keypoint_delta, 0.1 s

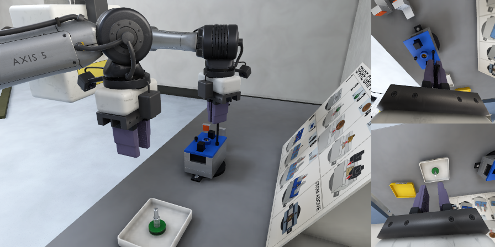R -90 205 387, 0 100 0, 39 0 92, 22. L 73 239 585, 0 100 0, 53 0 -85, 5. Base. Camera 390, -1 40 92, 100 2 0

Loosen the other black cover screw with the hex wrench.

R500500500 L500500501487500501511500499 B500500500
